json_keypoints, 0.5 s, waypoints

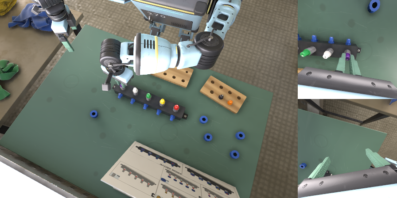R 420 -334 991, 0 0 -100, -93 -37 0, 110. L 532 -72 931, 0 0 -100, -23 -97 -1, 13. Base. Camera 819 156 1628, -34 -13 -93, -32 95 -1
{"right": {"points": [420.1, -334.7, 1111.4, 480.8, -310.6, 991.5, 359.8, -358.2, 991.2]}, "left": {"points": [531.4, -72.4, 1051.2, 528.1, -87.8, 931.1, 535.6, -55.9, 931.2]}, "base": [0.0, 0.0, 0.000]}

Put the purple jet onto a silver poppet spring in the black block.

{"right": {"points": [420.3, -335.0, 1111.5, 481.0, -310.9, 991.6, 360.0, -358.4, 991.3]}, "left": {"points": [531.5, -72.5, 1049.2, 526.4, -95.1, 929.0, 537.4, -48.6, 929.3]}}
